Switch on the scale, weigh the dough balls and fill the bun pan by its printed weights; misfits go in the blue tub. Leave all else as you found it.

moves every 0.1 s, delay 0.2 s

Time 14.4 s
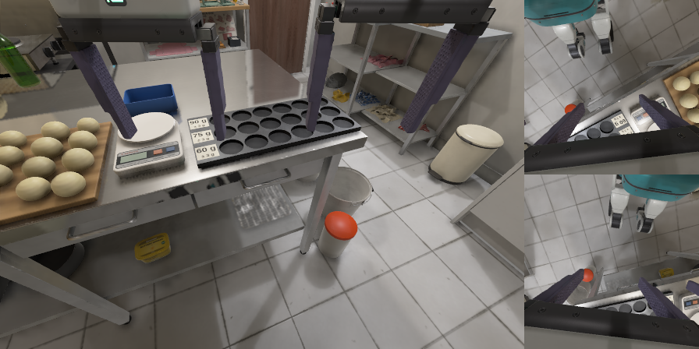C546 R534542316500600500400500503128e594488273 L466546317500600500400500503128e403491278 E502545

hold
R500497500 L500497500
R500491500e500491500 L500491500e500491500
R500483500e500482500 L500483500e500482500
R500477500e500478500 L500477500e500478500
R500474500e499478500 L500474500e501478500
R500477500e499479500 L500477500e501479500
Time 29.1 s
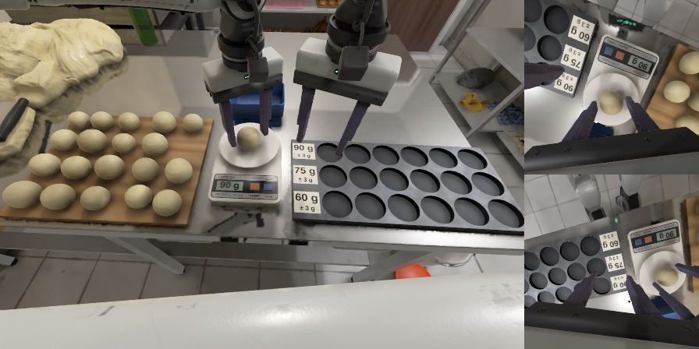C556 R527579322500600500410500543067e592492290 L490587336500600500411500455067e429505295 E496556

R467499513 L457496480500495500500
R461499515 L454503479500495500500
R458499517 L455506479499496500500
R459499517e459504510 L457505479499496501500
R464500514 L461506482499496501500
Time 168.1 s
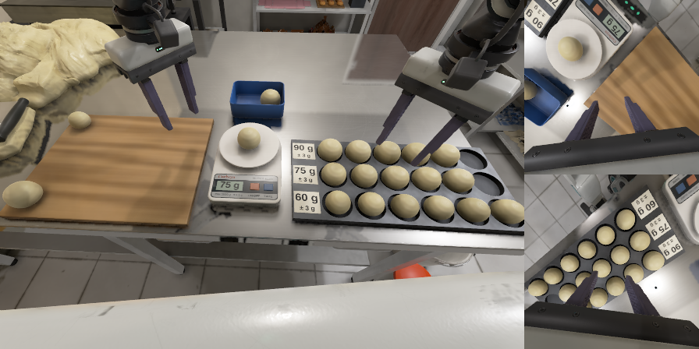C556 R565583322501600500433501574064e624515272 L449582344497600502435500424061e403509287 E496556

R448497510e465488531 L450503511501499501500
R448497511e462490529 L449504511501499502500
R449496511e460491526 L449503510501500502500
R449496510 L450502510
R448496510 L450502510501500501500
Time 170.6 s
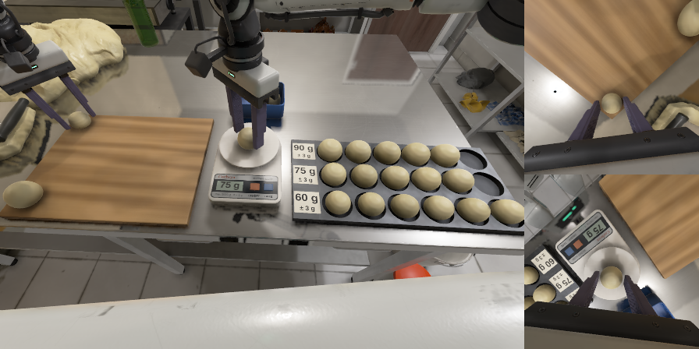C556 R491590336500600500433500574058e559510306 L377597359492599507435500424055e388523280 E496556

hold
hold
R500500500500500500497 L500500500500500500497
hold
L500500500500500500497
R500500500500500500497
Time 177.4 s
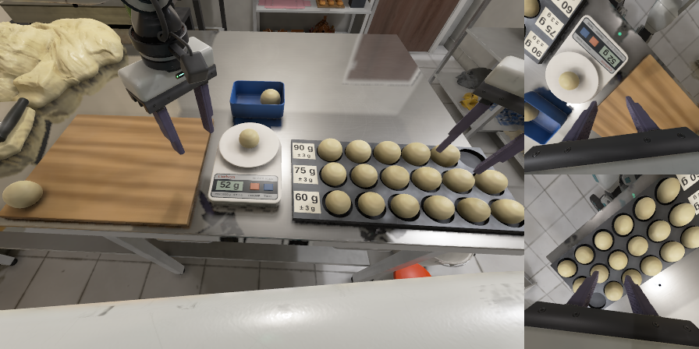C556 R596584318500600500433500574061e634525252 L460582327494600506434501424067e403504285 E496556

R450497509 L449501486
R450498509e479481533 L449501486499500500500e466508466
R451498509 L449502486498500500500e469509465
R451497510 L449501485e472512464
R450497510 L449501485499500500500e475514463
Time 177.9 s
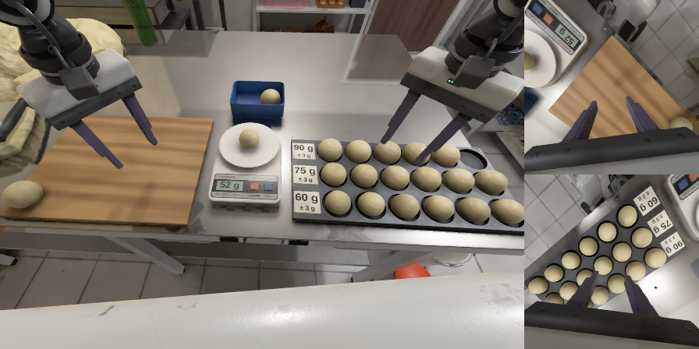C556 R568583323500600500433500574061e624515270 L432583319496600504435501424067e380509268 E496556

R450498509 L449502486499500499500e479514463
R450498509 L450502486e482515463
R451497510 L449501485498500500500
R451497509 L450501486
R451498509 L452501487499499500500
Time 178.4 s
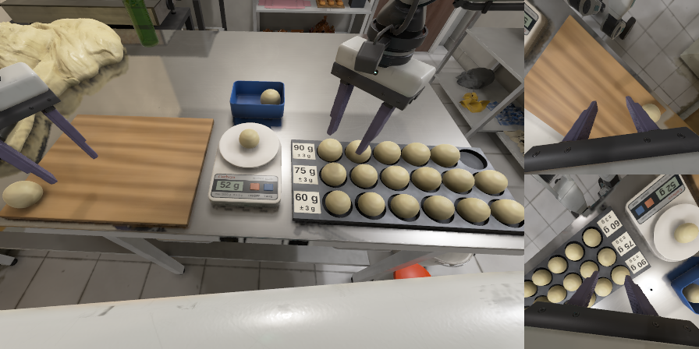C556 R540582328500600500433500574061e606507288 L403584310499600502435501424067e367517246 E496556

R451498509 L457502488499499500500
R450497509e456495516 L464503490499500500500
R451498509 L473504492
R454498509 L482506495
R459499508 L490506497
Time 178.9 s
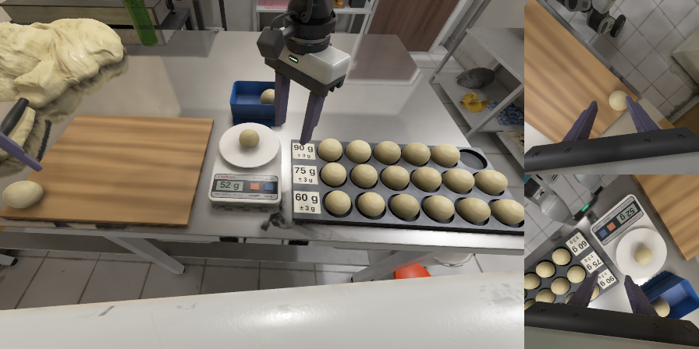C556 R512580333500600500433500574061e582504300 L380585303500600501435501424067e362526231 E496556

R466500507 L496503499
R474503505 L499500500
R483504503
R490504502
hold
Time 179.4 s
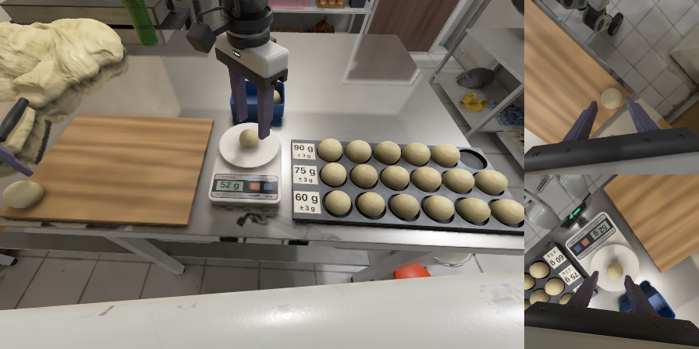C556 R493581336500600499433501574061e561506305 L376587302500600500435500424067e362527229 E496556

hold
hold
R500507500500500500497 L500510500500500500497
R500515500 L501520500
R500518500 L501523499
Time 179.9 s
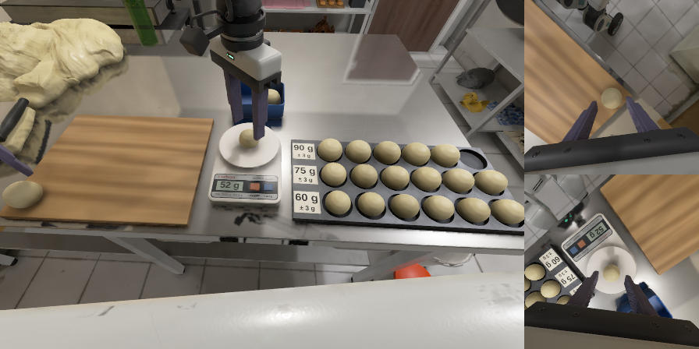C556 R491582336499600500433500574061e559507305 L376587302500600501435500424067e362527229 E496556

R500515500500500500497 L500520500
R500512500 L500516500
R500508500501500500497 L500511500500500500497
R500504500 L500505500
L500501500
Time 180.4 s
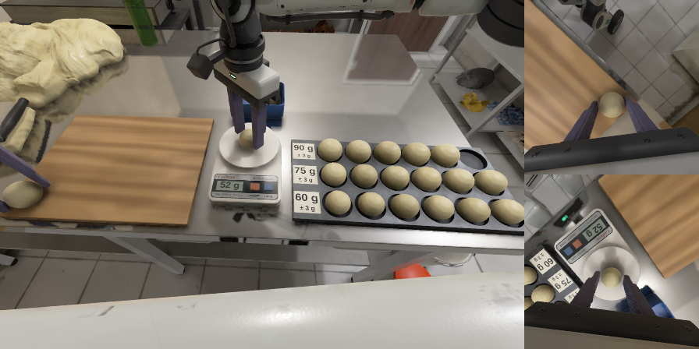C556 R491590336500600500433500574052e559511306 L376598302500600500435500424061e362529228 E496556

hold
R500500500
R500500500499500500497
hold
R500500500500500500497
hold
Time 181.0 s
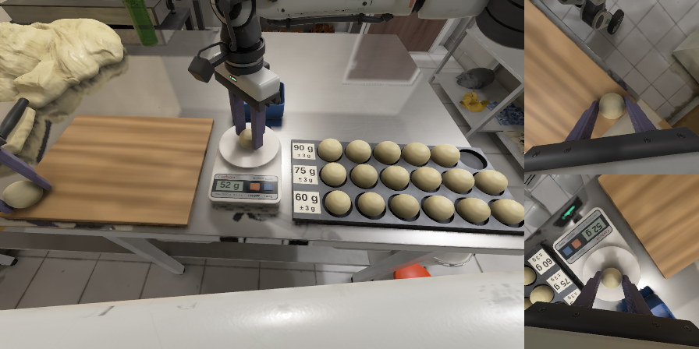C556 R491591336500600500433500574049e559511306 L376599302500600500435500424061e362529228 E496556

R500500500500500500497
hold
hold
R500497500500500500497
R499494501
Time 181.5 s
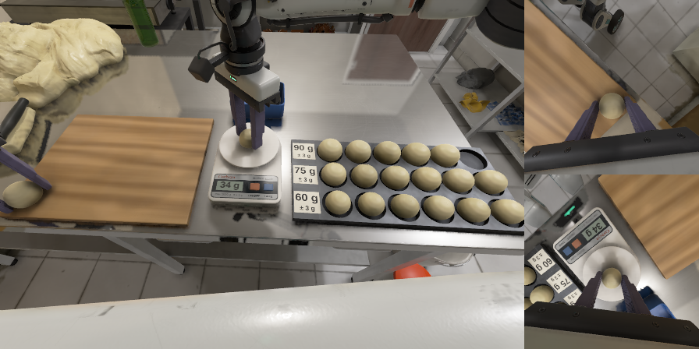C556 R491591336500600500433500574045e559511306 L376599302500600500435500424061e362529228 E496556

R499490508502498500500
R499488516503494500497
R499490526504490501500
R498494536506487501500e491501500
R498498541507486501500
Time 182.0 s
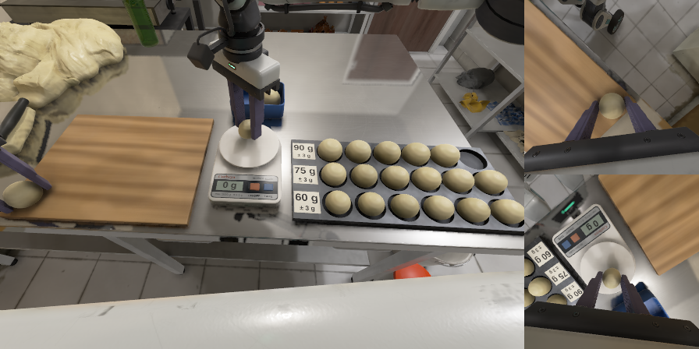C556 R491586341499600503429497570043e558510306 L376599302500600500435500424061e362529228 E496556

R497499542508486501497
R497500542508485501500
R497500542508485501500
R497504541507486501500
R496508538507487501500
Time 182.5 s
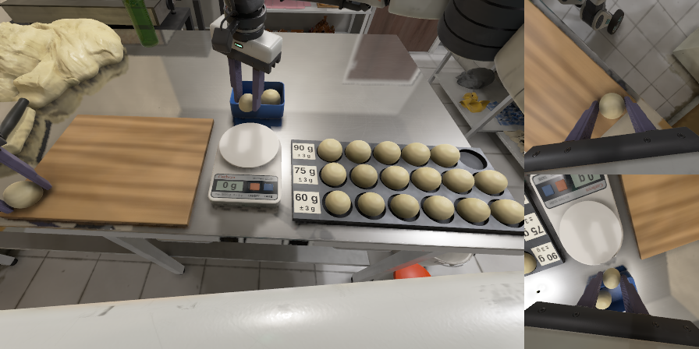C556 R489585364495599515412488547041e552514307 L376599302499600500435500424061e362529228 E496556

R497516526505491501500
R499523514504495500497
R499523506 L500500500
R499519502
R500514500
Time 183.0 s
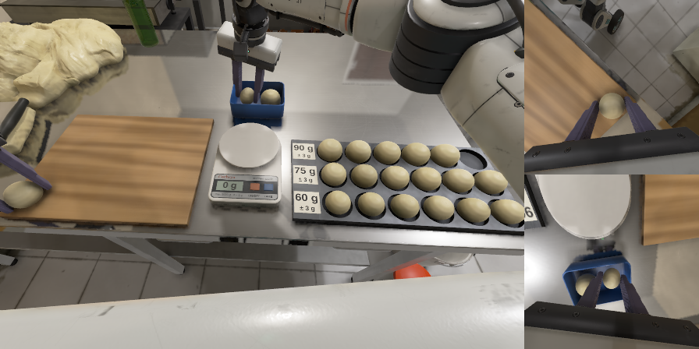C556 R488593378491597522406484529041e544523307 L376599302499600500435500424061e362529228 E496556

R500509500
R500505500
hold
hold
R500500500500500501512 L500500500500500500497
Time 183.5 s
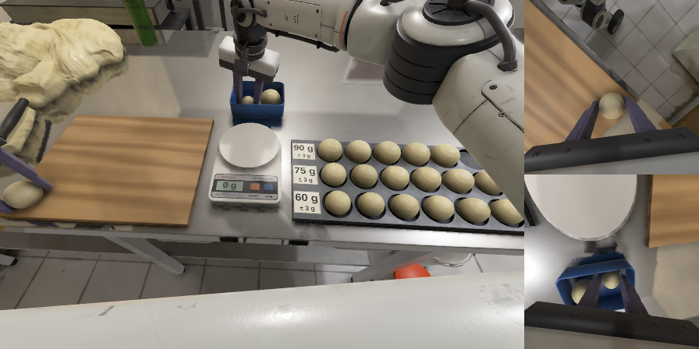C556 R488599379491597523406484530040e544527307 L376599302500600500435500424061e362529228 E496556

hold
hold
hold
hold
L500500500500500500497
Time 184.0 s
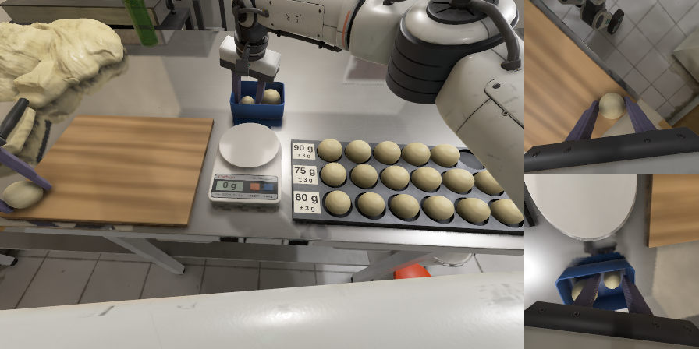C556 R488599379490597523406483530052e545527307 L376599302500600500435500424058e362529228 E496556

hold
L500500500500500500497
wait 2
L500500500500500500497
hold
R500499500
R501493498 L500497500500500500497
R502485497 L501492500
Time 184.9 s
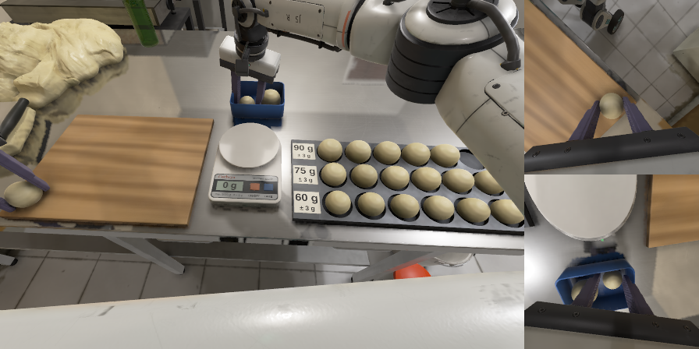C556 R488599379490597523406483530052e545527307 L376599302500600500435500424053e362529228 E496556

R503477495 L505483502
R506472492499500499500 L511477504
R517475483497500499500 L525479507500500500497
R528481474496500499500 L539486511e504485521
R535488469495500498500 L548492514e507481529
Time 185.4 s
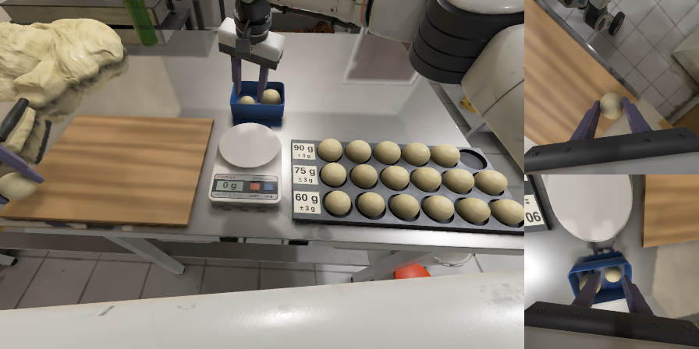C556 R490588375491597522406484530052e548520307 L380591303500600500435500424051e362528230 E496556

R537493466494500497500e541483494 L550497515
R537495465494500498500 L551500514
R537495466494500498500 L552500514500500499497
R538495466493500497500 L552500515
R537496466493500497500 L551500515
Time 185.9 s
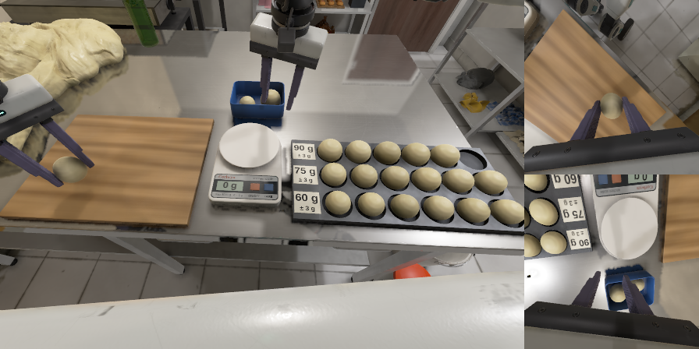C556 R510582357494599514405490531052e572511305 L407588311499600500435499424049e367519246 E496556

R536496467494500498500 L551500515e524488537
R533496469495500498500 L552500515e528486536
R528496474495500498500 L552499515
R523497479495500498500 L551499515
R517498485 L551500515
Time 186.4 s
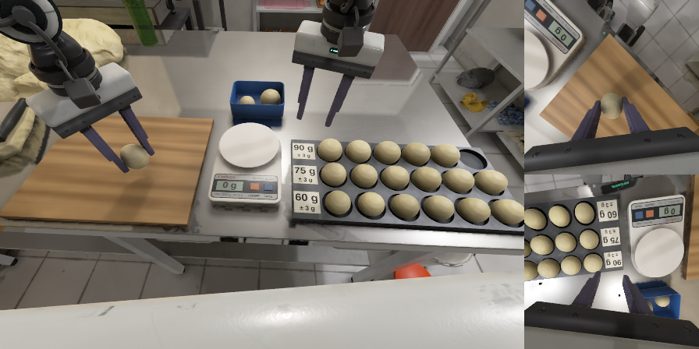C556 R529580340498600505405496531052e592507297 L435588320499600500435499424048e379511267 E496556

R512499489498500499500 L551500515
R506500494498500499500 L551500515e540496527
L551500514e542496524
L549500514e541500520
R500500500e499497499 L546500513e540502517
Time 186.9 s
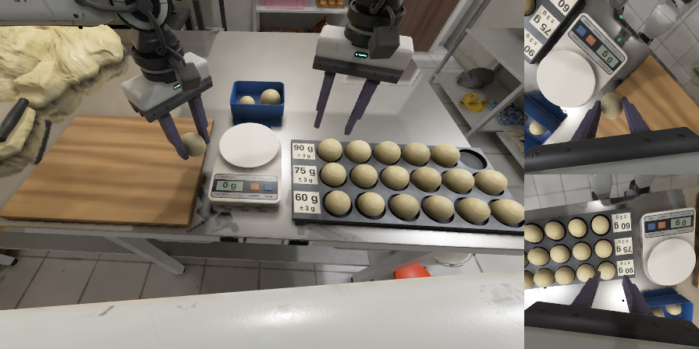C556 R536579334500600500405500531052e599507293 L464588328499600499435499424048e401509286 E496556

L540500512e536503513
L534501511e531502509
L527504508e525505507
L520505506e518506505
L511507503e509505503
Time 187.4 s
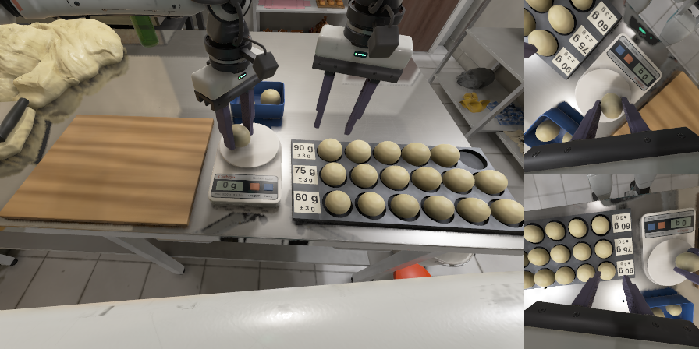C556 R536579334500600500405500531052e599506293 L487589335499600500435499424048e423510295 E496556

L504507501e502503501
L500505501
hold
hold
hold
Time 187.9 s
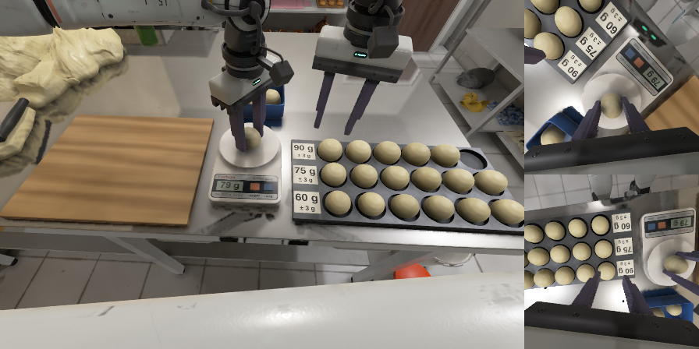C556 R536579334500600500405500531052e599506293 L491592336499600500435500424048e429512297 E496556

R500500500500500500516 L500500500500500500516
hold
hold
hold
hold
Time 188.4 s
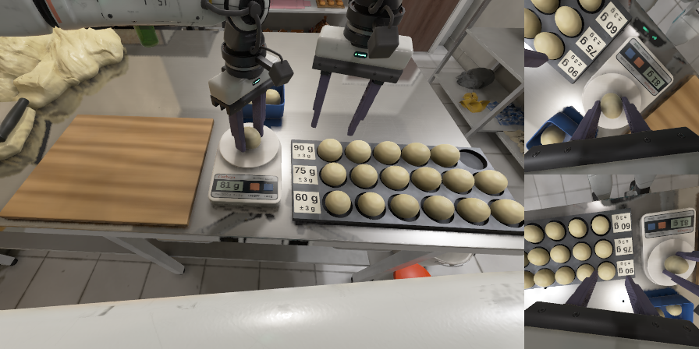C556 R536579334500600500405500531064e599506293 L491592336499600500435500424049e429512297 E496556

hold
R497500500 L500496500
R491500501 L500488500
R483499501 L498479500
R476499501 L495472499
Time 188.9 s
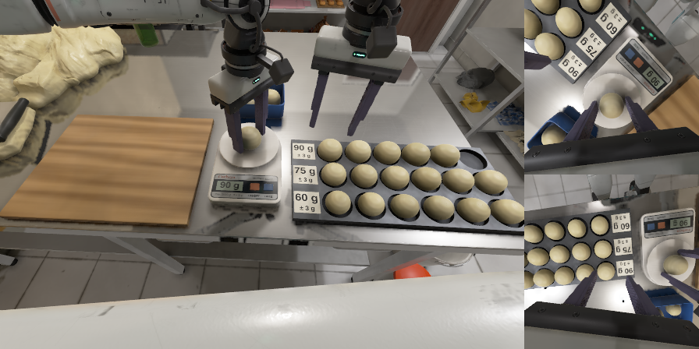C556 R535579334500600500405500531068e598506293 L491590336499600500435500424064e429512297 E496556

R469499502 L484472497
R463499502 L467479493
R458499502 L455487491
R456499503e462496511 L450492490e456494482
R457499503 L450495490e457496480
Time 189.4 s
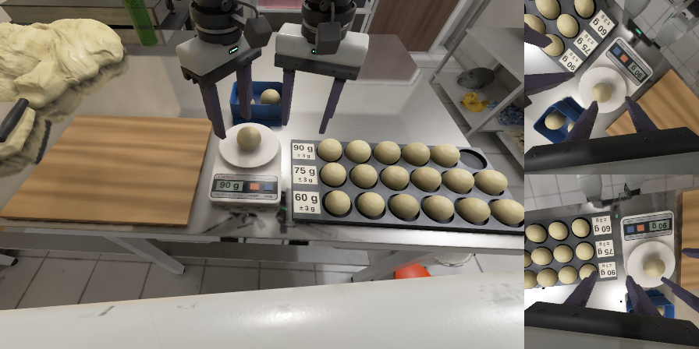C556 R518578335500600500405500531068e586506299 L481578334500600500435500424064e421506293 E496556

R461499502 L450496489e459499478
R466501502 L449496490e461501476
R472502502 L449496490
R479503501 L451496490
R486505501 L453496490
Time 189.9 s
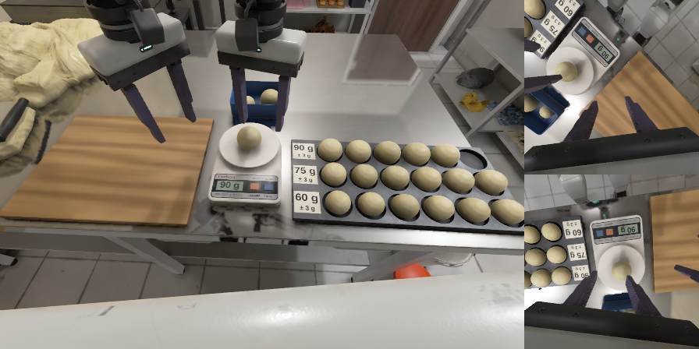C556 R498578336500600500405500531068e566505304 L455575328500600501435501424064e397504281 E496556

R492504501 L458496492
L465497493
L473498494
L480499496e491500488
L488499498
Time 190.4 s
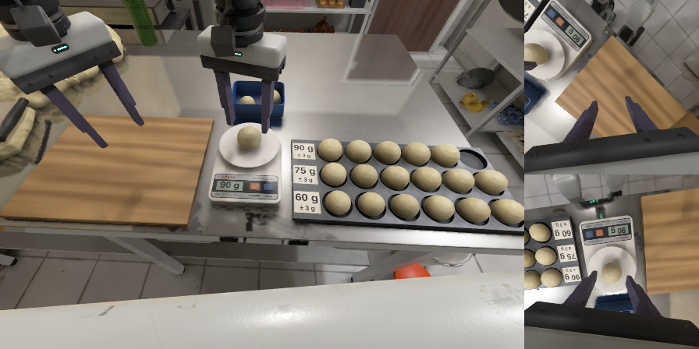C556 R491580336500600500405500531068e559507305 L429573323500600500435500424064e381508267 E496556

R500501500 L496499499
L499500500
R500500500
hold
R500504500500500500497
R499513500
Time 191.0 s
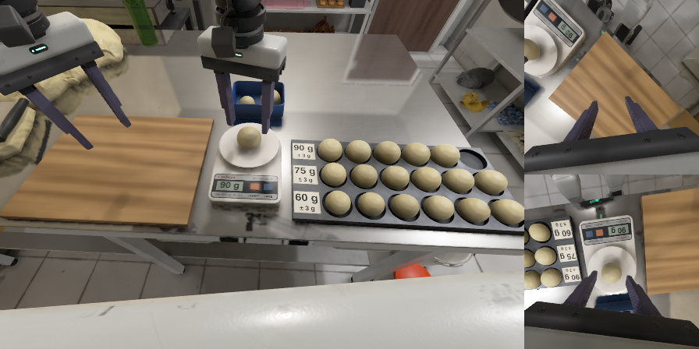C556 R491580336500600500405500531068e559507305 L425572322500600500435500424064e378508264 E496556

R499519500
R500519500
R500516500500500500497
R500512500
R500507500
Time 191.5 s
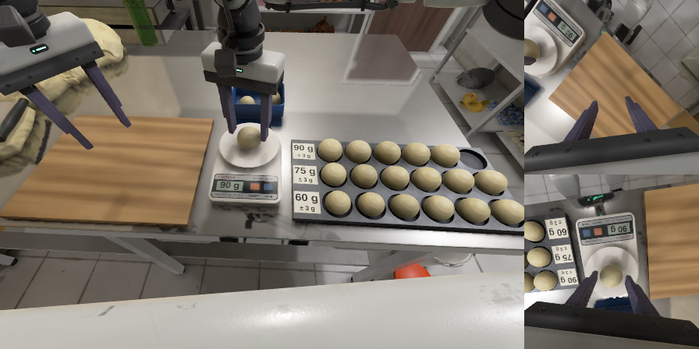C556 R491587336500600500405500531065e559510306 L425572322500600500435500424064e378508264 E496556

R500503500
R500501500
hold
hold
R500500500500500500497
